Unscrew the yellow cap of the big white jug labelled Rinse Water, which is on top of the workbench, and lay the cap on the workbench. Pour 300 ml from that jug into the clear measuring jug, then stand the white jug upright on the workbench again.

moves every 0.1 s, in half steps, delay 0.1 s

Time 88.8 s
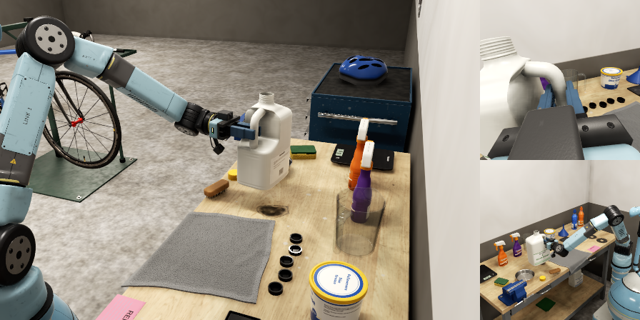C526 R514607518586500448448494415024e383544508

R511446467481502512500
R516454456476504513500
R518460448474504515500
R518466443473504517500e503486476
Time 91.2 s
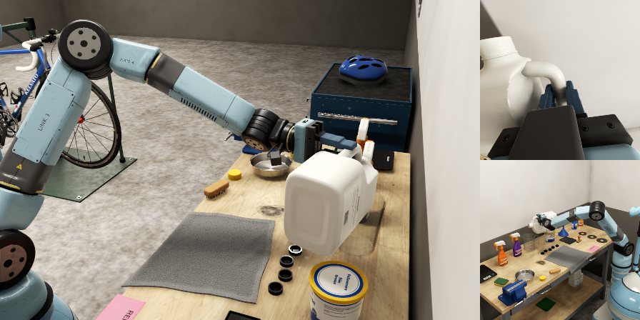C526 R563592448580500440501400502024e415544492

R516504512475500518500
R511502516480500514500
R507500511484500511500
hold
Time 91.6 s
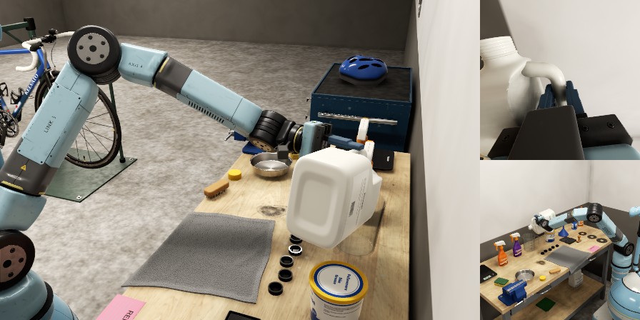C526 R567594450579500439513402517024e419548495

R499494502493498503500
hold
R497494501494500501500
hold
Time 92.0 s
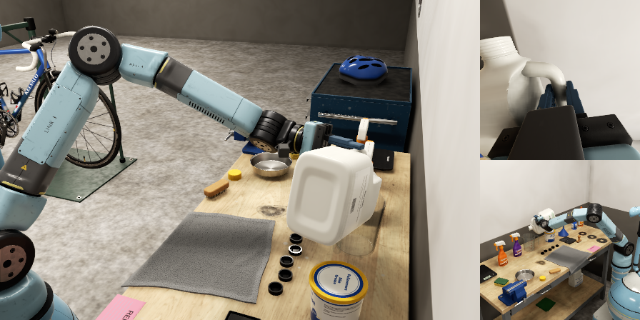C526 R567594450580500440515403520024e419548495

R499494502496500502500
hold
hold
hold
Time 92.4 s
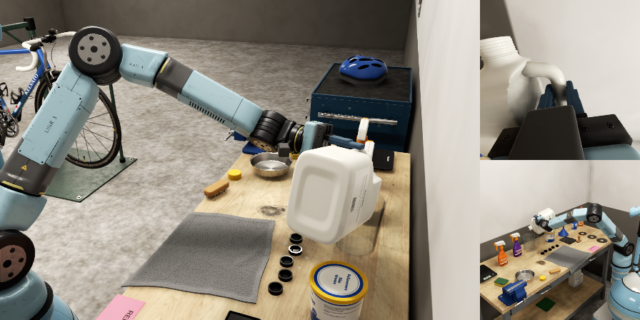C526 R567594451580500440516404521024e419548495

hold
hold
hold
hold
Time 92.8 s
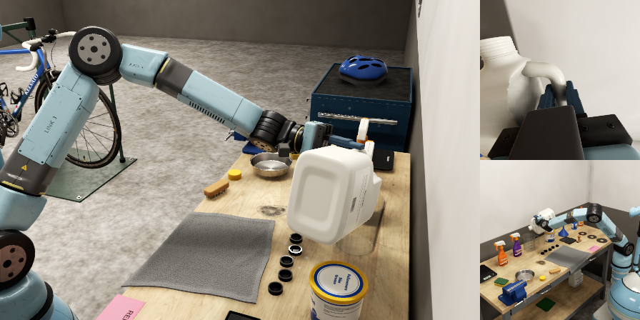C526 R567594451580500440516404521024e419548495

hold
hold
hold
hold
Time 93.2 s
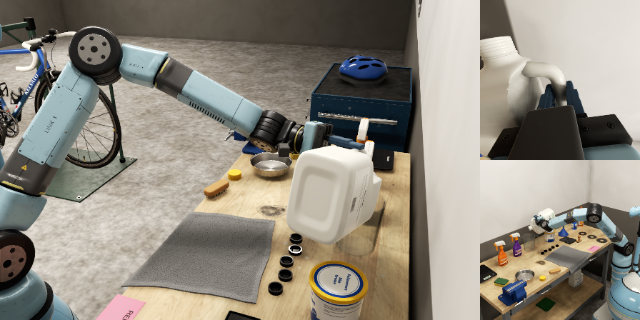C526 R567594451580500440516404521024e419548495

hold
R499494502493500503500
R501496506490500505500
R505496508490500505500
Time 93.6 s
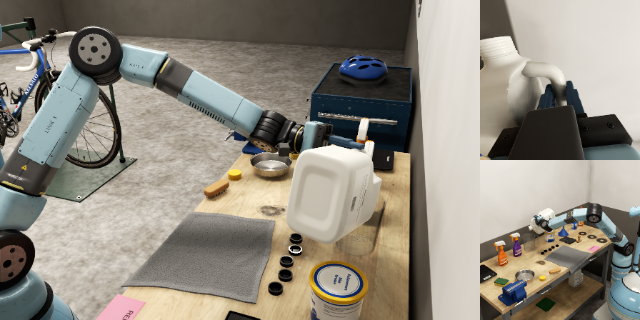C526 R567594451580500440517404523024e419548495

R505496508491500506500
R505494508490500508500
R505496510489500507500
R505498510489500507500
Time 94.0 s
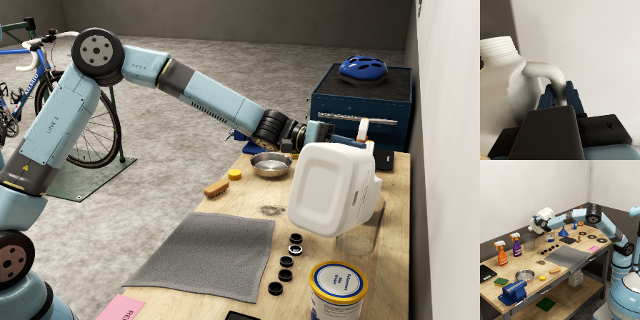C526 R569594452580500440521406528024e420549496

R505498510489500507500
R504496509489500507500
R505498510489500507500
R506498509489500507500
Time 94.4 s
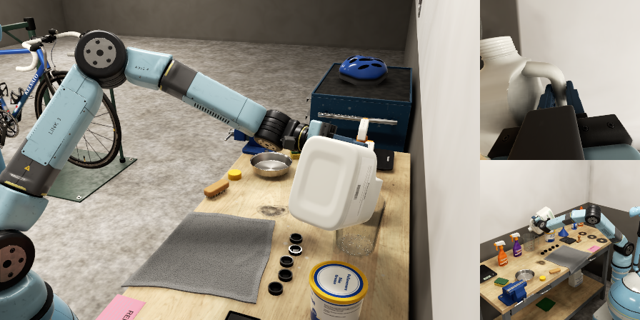C526 R570595455580500440526410534024e421551497

R506498509489500507500
R504496509489500507500
R505492510489500507500
R505490510489500507500
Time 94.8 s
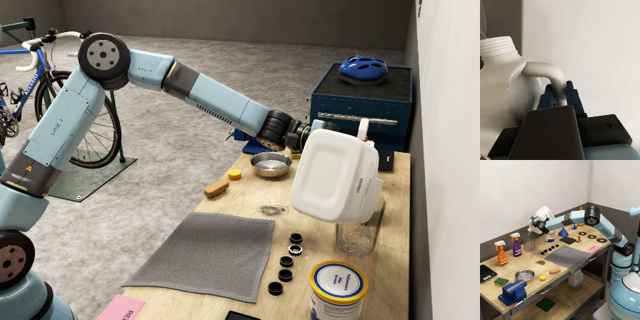C526 R572596457580500440530413540024e422552498

R506492509489500507500
R506492509489500507500
R506492509489500507500
R504492509491498506500
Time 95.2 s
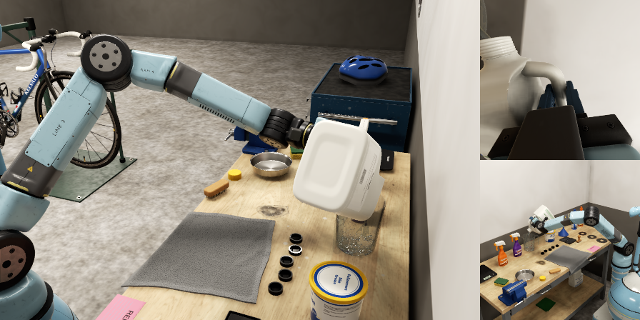C526 R573595458580500439534418545024e424553498

hold
R501492503496500502500
R499494502
hold
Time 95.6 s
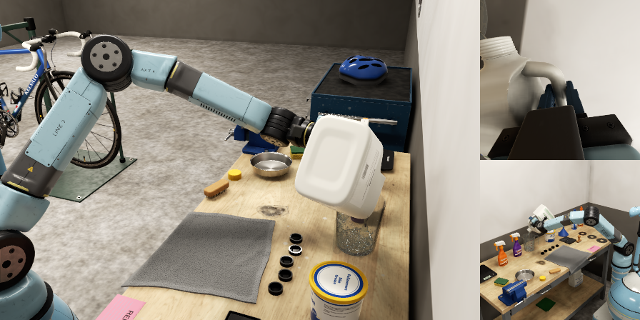C526 R574595459580500440536420547024e424553498

hold
hold
hold
hold
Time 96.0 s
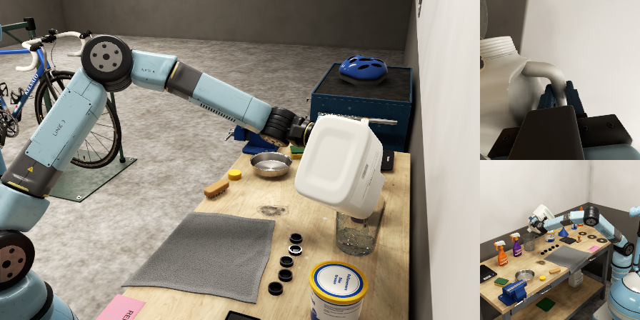C526 R574595459580500440536419547024e424554498

hold
R499494502494500501500
R501494503493500503500
R502494504495500504500
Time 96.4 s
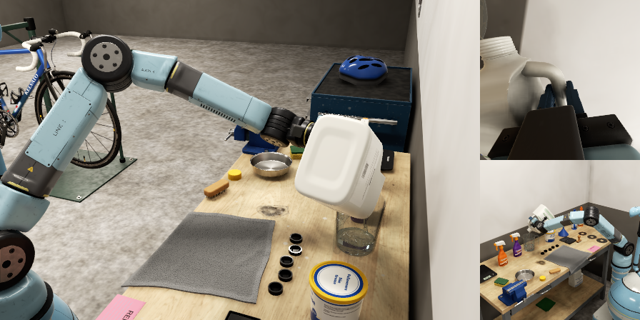C526 R574595460580499440536420548024e424554498

R501494503495500504500
hold
hold
hold
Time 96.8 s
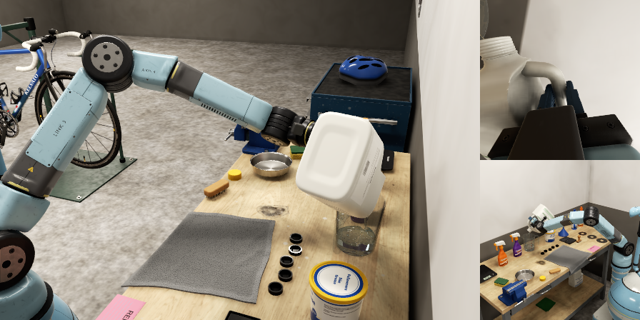C526 R575595460580500440537422549024e424554498

hold
hold
hold
hold
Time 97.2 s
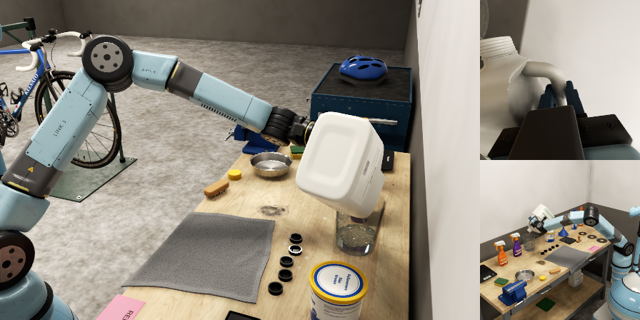C526 R575595460580500440537422549024e424554498

hold
R499494502496500502500
R502494504493500503500
R503494507493500503500
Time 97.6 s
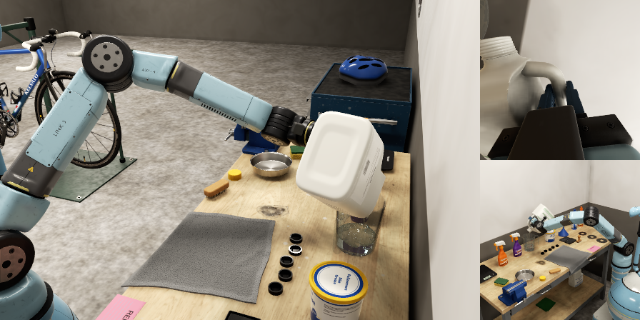C526 R575595460580500440538422550024e424554498

R503494507492500505500
R501492506
R501494503495500504500
R499496502496500502500
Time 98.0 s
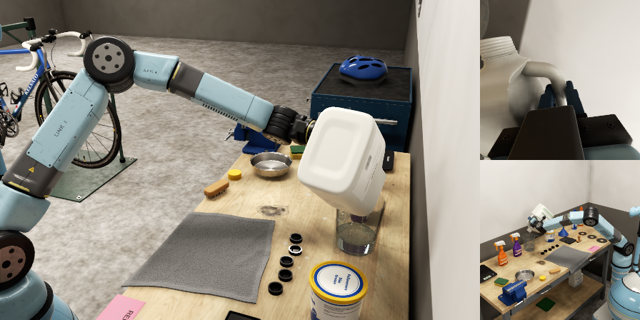C526 R576594462580500440539425552024e425554499

hold
hold
hold
hold
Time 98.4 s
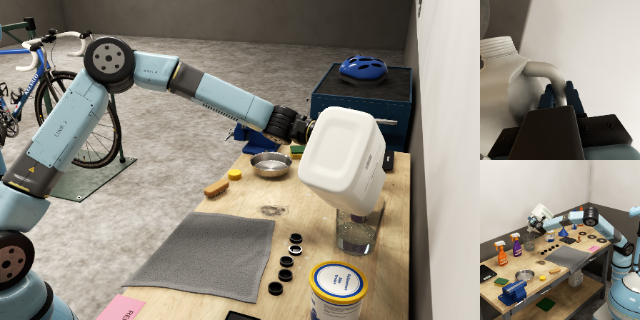C526 R576594462580500440540425553024e425555499

hold
hold
hold
R491496492506500494500
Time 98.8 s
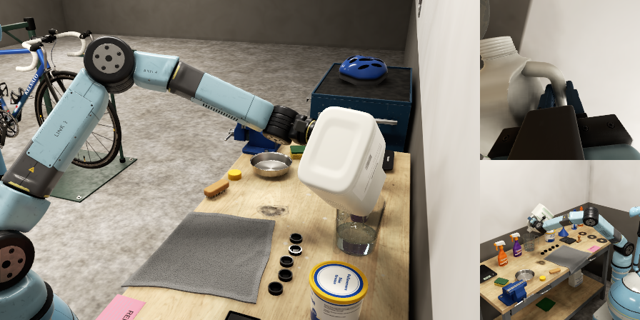C526 R576594462580500440540425553024e425555499

R484498483513500490500
R478498475519500484500
R475498468524500480500
R473494467527500479500e483486497
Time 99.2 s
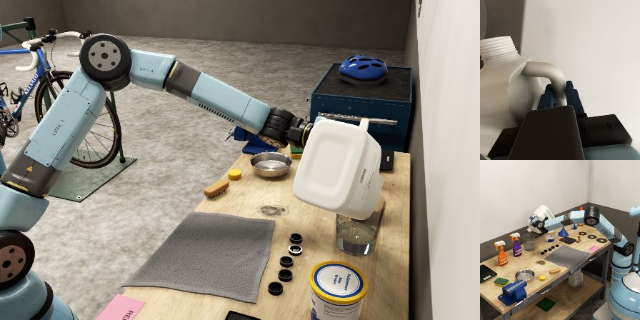C526 R572595458580500440532415542024e423553498

R473490467527502479500
R474488470527502479500
R476486471528500477500
R475484473528500477500
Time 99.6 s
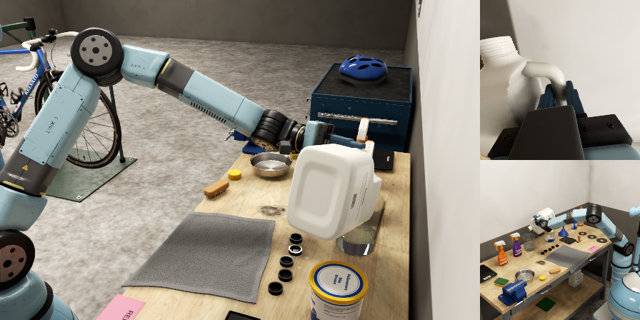C526 R567594451580500440516404521024e420549496

R475482480527500479500
R468482495527500479500
R459484513528500477500
R451488538528500477500
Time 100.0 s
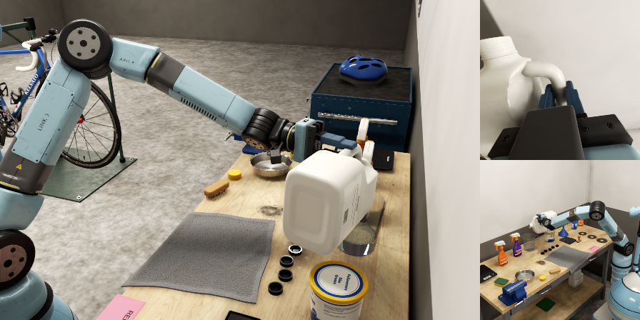C526 R561591448580500440499400499024e415544492

R444490557528500477500e451478503
R438490567528500477500e446478504
R437492569528498477500e448480501
R438492570528498477500e449480499
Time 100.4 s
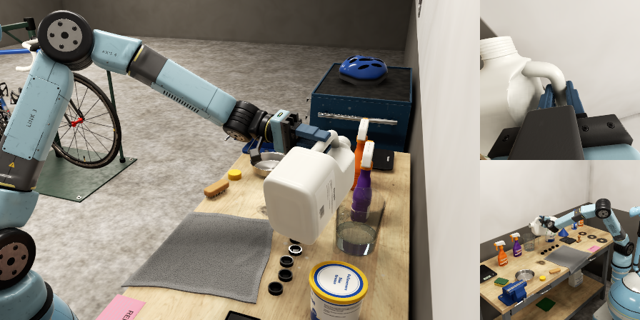C526 R549590460580500440483404476024e405539491

R438492570527498479500e452482498
R438492570527500479500e454484498
R439492568528500477500e458488500
R445496567528498477500e463492503
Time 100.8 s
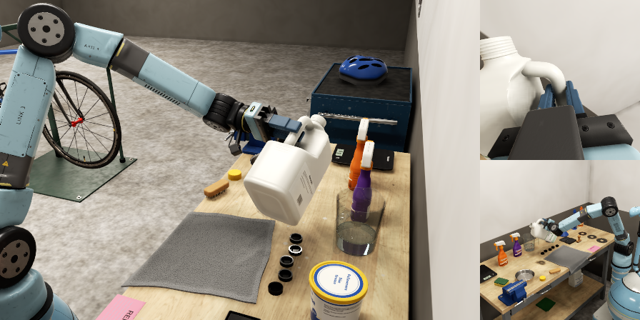C526 R536589475581501441468416455024e395535490

R449502565528498477500e468496506
R456508564530498478500e475500510
R461510560530498478500e479504515
R465514556530498478500
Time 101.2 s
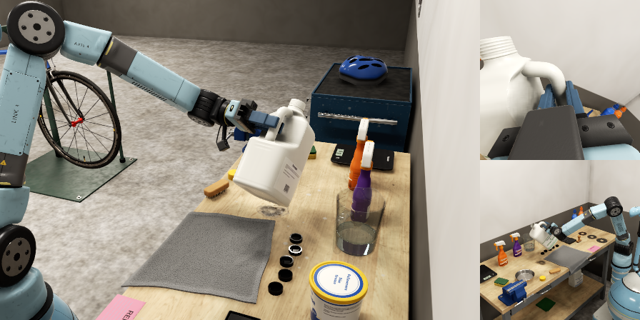C526 R526591488582501443457435437024e387533491

R469520558530498478500
R473524556530496478500
R475524555532496478500
R478526552532496478500
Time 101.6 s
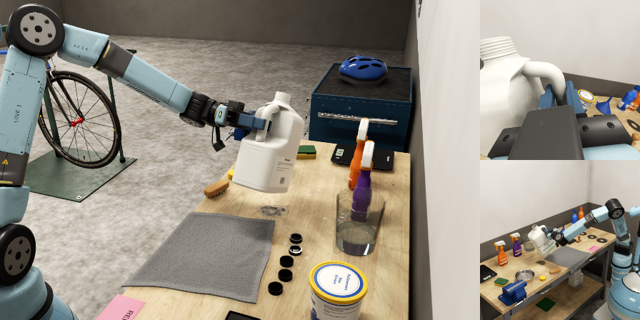C526 R520595499583500445450456425024e384535496

R479528553531496479500
R479532553530498478500
R480542551530498478500
R484566542524496484500e498538553
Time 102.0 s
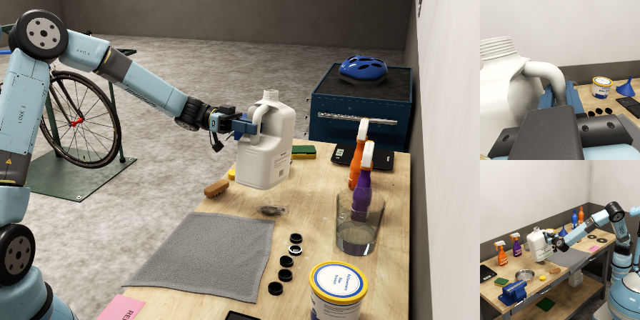C526 R515603512585500447447486416024e383539502

R489580526518498490500e503544556
R493580515510500495500
R498568503
R498550499
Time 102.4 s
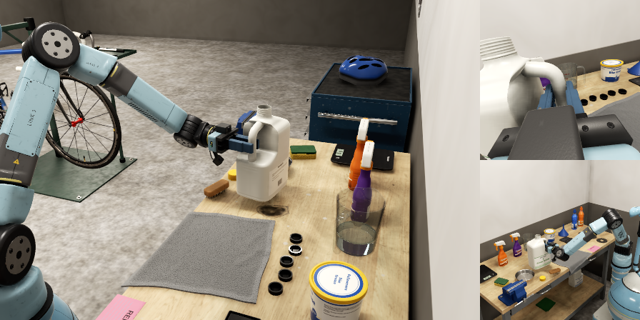C526 R513620517585500448448499415024e384548513

R500534500
R500520500501500498500
R500512500
hold
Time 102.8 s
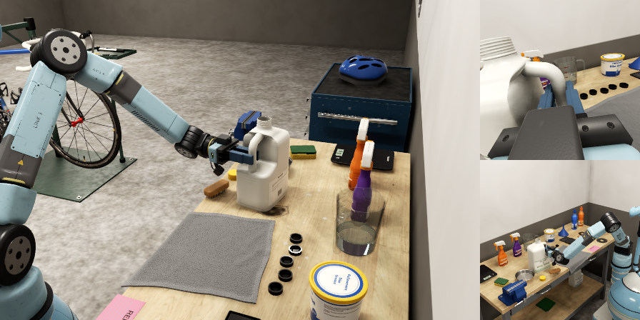C526 R513627517585500448448499415024e386553518

hold
hold
R500496500
hold
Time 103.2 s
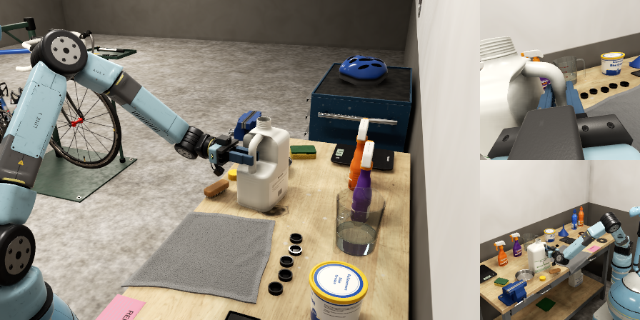C526 R513628517585500448448500415024e386553518

hold
hold
hold
hold
